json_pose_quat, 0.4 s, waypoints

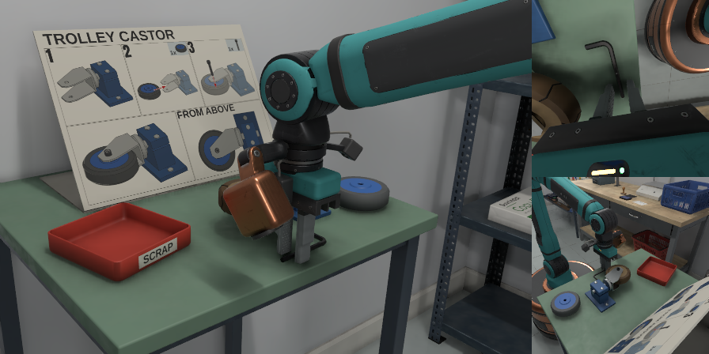R 454 278 864, 0 0 -100, -89 -46 0, 24. Camera -197 516 1216, 90 -27 -34, -27 -96 4
{"arm": {"position": [0.454, 0.278, 0.864], "rotation": [0.002, 0.855, -0.519, 0.000], "gripper": 0.024}}

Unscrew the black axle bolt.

{"arm": {"position": [0.456, 0.278, 0.920], "rotation": [0.000, 0.708, -0.706, 0.001]}}
